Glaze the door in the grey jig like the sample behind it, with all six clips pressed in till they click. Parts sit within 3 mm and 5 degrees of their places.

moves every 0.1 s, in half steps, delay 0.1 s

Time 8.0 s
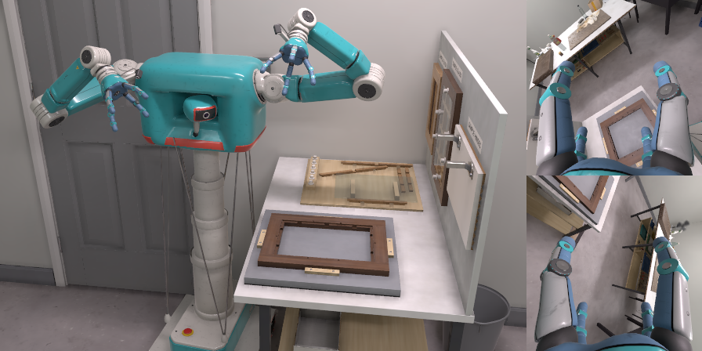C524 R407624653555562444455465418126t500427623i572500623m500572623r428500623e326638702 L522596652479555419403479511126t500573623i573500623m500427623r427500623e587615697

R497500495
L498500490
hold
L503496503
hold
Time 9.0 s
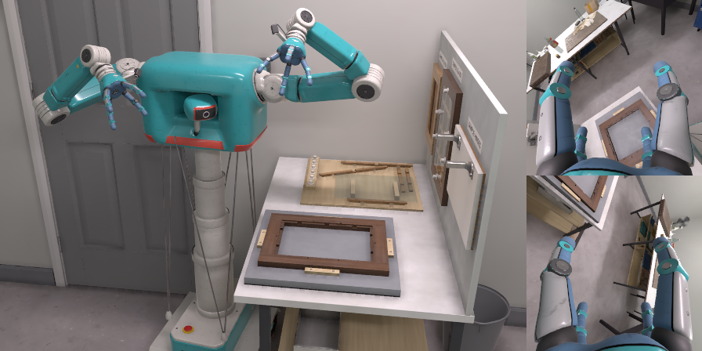C524 R404624656553562442452466419126t500427623i572500623m500572623r428500623e326638710 L520596651476555420403479515126t500573623i573500623m500427623r427500623e586615696

B501500503
B504500515
B512500534
L502498500 B518501555
R503502489 B520501570
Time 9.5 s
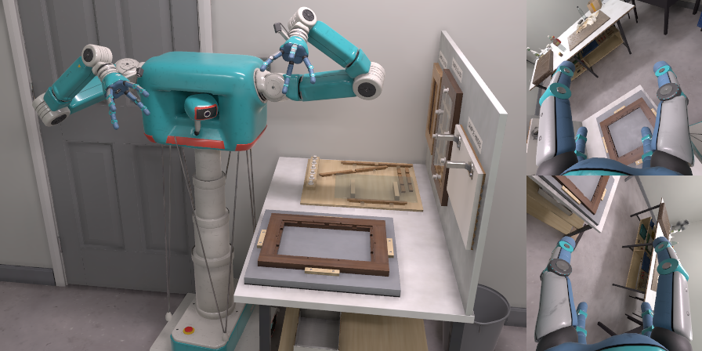C524 R408624653555562444455465418126t500427623i572500623m500572623r428500623e327638706 L523596653479555419403479511126t500573623i573500623m500427623r427500623e588614699

L502498501 B521501577
B520503571
B517506559
B513507545
B509508524
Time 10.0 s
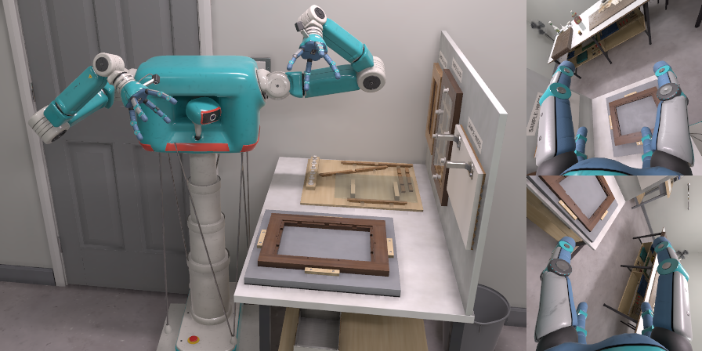C524 R432624635568562461478466409126t500427623i572500623m500572623r428500623e341638663 L543597665501555417403479485126t500573623i573500623m500427623r427500623e593615729

L497496503
R495496503 L496498501
hold
hold
R500498502 L500496502
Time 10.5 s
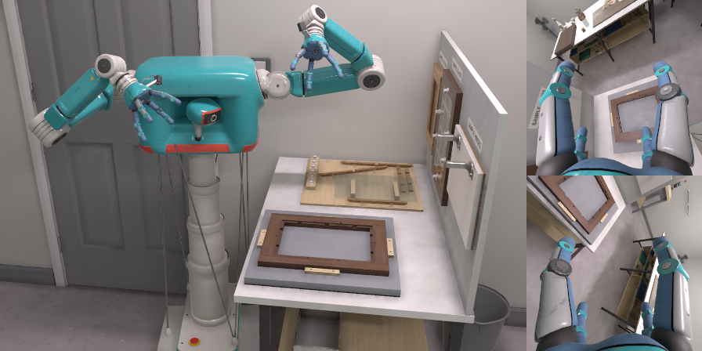C524 R432624634568562461479466409126t500427623i572500623m500572623r428500623e341638662 L543596665501555417403479485126t500573623i573500623m500427623r427500623e593615728

hold
hold
hold
B500500500
L499498502
